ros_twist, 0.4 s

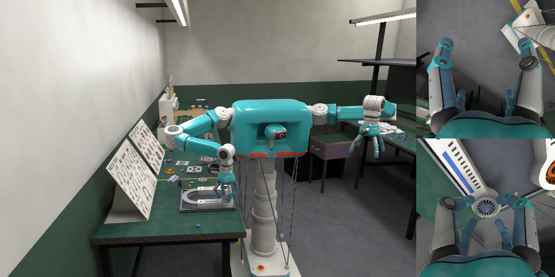R 387 -281 864, 2 0 -100, -26 97 -1, 55, tips 0 -33 123, 33 0 123, 0 35 123, -33 0 123. L 394 360 1071, 0 0 -100, 0 -100 0, 126, tips 0 73 123, 73 0 123, 0 -73 123, -73 0 123. Base. Camera 1579 -393 1516, -96 3 -30, 3 100 -2

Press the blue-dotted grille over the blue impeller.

right_twist: {linear: {x: 0.000, y: 0.001, z: 0.040}, angular: {x: 0.00, y: 0.02, z: 0.00}}
right_gripper: {position: 0.055}
right_thumb: {thumb_x: 0.000, thumb_y: 0.000, thumb_z: 0.000}
right_index: {index_x: 0.000, index_y: 0.000, index_z: 0.000}
right_middle: {middle_x: 0.000, middle_y: 0.000, middle_z: 0.000}
right_ring: {ring_x: 0.000, ring_y: 0.000, ring_z: 0.000}
left_twist: {linear: {x: 0.000, y: 0.000, z: 0.000}, angular: {x: 0.00, y: 0.00, z: 0.00}}
left_gripper: {position: 0.126}
left_thumb: {thumb_x: 0.000, thumb_y: 0.000, thumb_z: 0.000}
left_index: {index_x: 0.000, index_y: 0.000, index_z: 0.000}
left_middle: {middle_x: 0.000, middle_y: 0.000, middle_z: 0.000}
left_ring: {ring_x: 0.000, ring_y: 0.000, ring_z: 0.000}
cmd_vel: {linear: {x: 0.000, y: 0.000}, angular: {z: 0.000}}
